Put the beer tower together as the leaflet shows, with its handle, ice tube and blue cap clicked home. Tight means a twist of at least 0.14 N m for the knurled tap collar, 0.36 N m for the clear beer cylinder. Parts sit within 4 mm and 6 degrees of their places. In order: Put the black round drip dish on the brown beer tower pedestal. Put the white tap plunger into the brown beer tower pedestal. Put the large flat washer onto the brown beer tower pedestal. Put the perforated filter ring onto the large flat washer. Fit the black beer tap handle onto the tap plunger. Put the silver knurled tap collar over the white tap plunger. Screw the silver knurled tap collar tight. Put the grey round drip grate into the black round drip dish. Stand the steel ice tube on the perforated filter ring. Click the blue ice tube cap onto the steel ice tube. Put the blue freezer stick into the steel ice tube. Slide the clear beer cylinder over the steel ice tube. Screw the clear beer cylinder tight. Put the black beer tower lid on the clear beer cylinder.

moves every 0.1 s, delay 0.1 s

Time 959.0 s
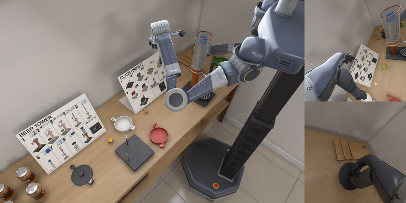C549 R598774600500600500493500600015t515532624i524562625m506560625r490541557l479540552e663693535 L510663477500600500509500400096t515516620i521390622m504390623r487390620l472391599e525654388

R498448493500482500500t501517495i499492498m500490496r500501499l500501499e530481511
R498448491499481500500e528476516
R497448490499481500500r500502499e526473519
R496447490500481500500e523470521
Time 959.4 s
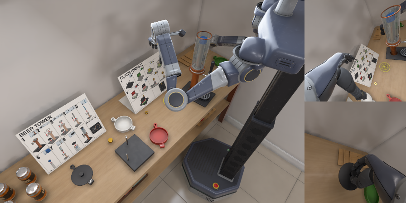C549 R597752597500600501467499594014t515532624i524562625m506560625r490542556l478542551e676686538 L510663477500600500509500400096t515516620i521390622m504390623r487390620l472391599e525654388

R496447489500481500500e521466522
R496447488499480500500
R496447487499480500500
R496446487500480500500
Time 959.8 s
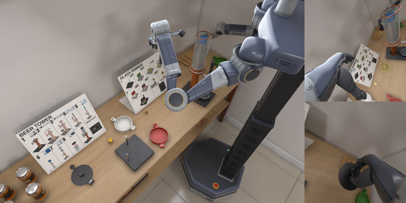C549 R595729592500600501441500581014t515532624i524562625m506560626r490543556l478542551e686671547 L510663477500600500509500400096t515516620i521390622m504390623r487390620l472391599e525654389

R495447486500480500500
R495447485499479500500
R494447485499478500500e506457516
R494447484500478501500e503459513
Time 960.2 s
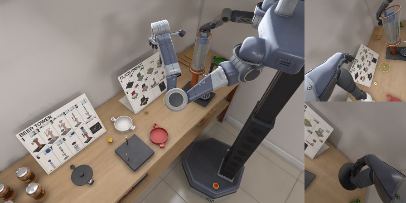C549 R593706586501600500419500559014t515532624i524562625m506560626r490543556l478542551e692654554 L510663477500600500509500400096t515516620i521390622m504390623r487390620l472391599e525654388

R494448483500477501500e500467510
R494449481499475500500
R494449479499474500500
R493450478499473501500
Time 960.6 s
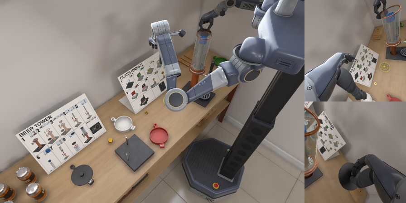C549 R591684579501600501404501527014t515532624i524562625m506560626r490543556l478542551e692639559 L510663477500600500509500400096t515516620i521390622m504390623r487390620l472391599e525654389

R493451476499471501500e484486514
R492455473499469500500e479485517
R492459471500469500500e474487518
R492465469499469500500e471490518
